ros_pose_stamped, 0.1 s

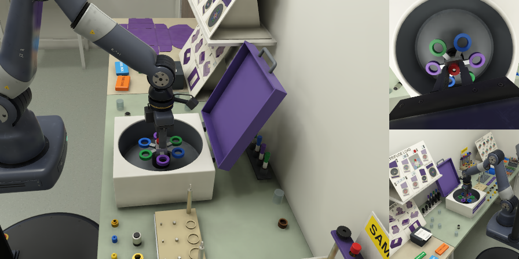R 470 -60 129, -1 0 -100, 9 -100 0, 25. Base. Camera 400 -862 792, 16 78 -61, 99 -16 6
pose: {position: {x: 0.4702, y: -0.0600, z: 0.1292}, orientation: {x: -0.999, y: -0.044, z: 0.003, w: 0.002}}
gripper: {position: 0.0252}
base: {forward: 0.0000, left: 0.0000, turn_left: 0.000}

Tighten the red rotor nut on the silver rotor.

pose: {position: {x: 0.4704, y: -0.0596, z: 0.1290}, orientation: {x: -0.999, y: -0.038, z: 0.003, w: 0.002}}
gripper: {position: 0.0172}
base: {forward: -0.0001, left: -0.0002, turn_left: 0.000}
